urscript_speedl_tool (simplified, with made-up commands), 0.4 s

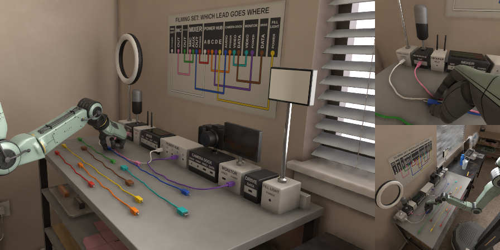R -317 397 1341, -30 85 43, 85 3 53, 5, tips 20 38 148, 21 73 150, 8 52 89, -13 48 79. Base. Camera 1217, 1 22 98, 100 -3 0

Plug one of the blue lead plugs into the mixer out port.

speedl(in_tool([-0.003, -0.001, 0.006, 0.00, 0.00, 0.00]), a=5)
rq_move(241)
set_thumb([0.000, 0.000, 0.000])
set_index([-0.001, 0.003, -0.001])
set_middle([0.000, 0.000, 0.000])
set_ring([0.000, 0.000, 0.000])
set_base([0.000, 0.000, 0.000])
